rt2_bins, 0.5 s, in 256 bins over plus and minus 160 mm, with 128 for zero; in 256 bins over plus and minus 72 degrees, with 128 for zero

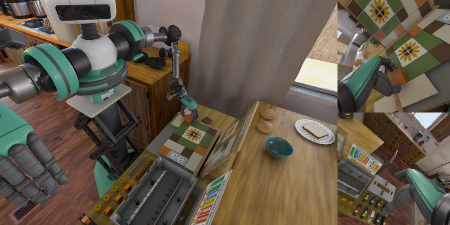R 408 -435 1292, 0 -1 -100, 100 0 0, 96, tips 15 -12 123, 21 106 124, 4 106 125, -13 107 122, -28 104 102. L 384 261 851, 0 1 -100, -100 -1 0, 47, tips 15 -15 124, 24 -77 125, 7 -77 125, -9 -41 57, -21 -40 52. Base. Camera 680 -458 1556, -39 64 -66, 85 53 2

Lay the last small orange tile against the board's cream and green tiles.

0 128 128 128 128 128 128 0 128 128 128 128 128 128 128 128 128 128 128 128 128 128 128 81 55 125 128 128 127 170 129 128 128 128 128 128 128 128 128 127 128 127 128 127 127 128 128 128
